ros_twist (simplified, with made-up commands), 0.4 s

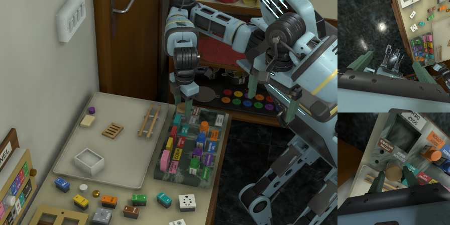R 364 -285 87, -1 0 -100, -3 100 0, 52. L 399 159 433, 0 -1 -100, 22 -98 1, 110. Base. Camera 1148 894 1255, -40 -65 -64, -86 50 3

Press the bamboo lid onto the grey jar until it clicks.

right_twist: {linear: {x: 0.002, y: -0.001, z: 0.037}, angular: {x: 0.00, y: 0.00, z: 0.00}}
right_gripper: {position: 0.052}
left_twist: {linear: {x: 0.000, y: 0.000, z: 0.000}, angular: {x: 0.00, y: 0.00, z: 0.00}}
left_gripper: {position: 0.110}
cmd_vel: {linear: {x: 0.000, y: 0.000}, angular: {z: 0.000}}
